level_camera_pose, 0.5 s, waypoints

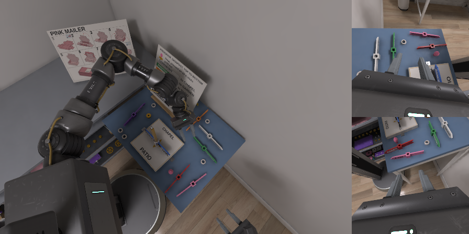R 216 804 -119, -42 71 57, 80 0 60, 44. L 79 805 230, 32 71 -63, -89 0 -45, 44. Base. Camera 961, 2 92 38, 100 -2 0
R554701220458571557580500560044 L520701307532571437411500455044 B500500500

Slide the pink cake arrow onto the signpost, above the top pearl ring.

R545707227486577563598501521041
